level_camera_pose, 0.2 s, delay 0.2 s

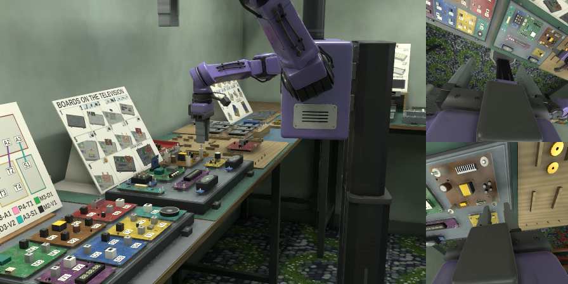R -33 367 1770, 0 100 0, 33 0 94, 31. L -107 -12 1341, 0 100 0, 13 0 99, 94. Base. Camera 1275, 0 21 98, 100 -1 0
R492592693500600500533500594031 L473497585500600500513500599094 B500500500

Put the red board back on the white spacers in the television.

R505586721500600500534500594041
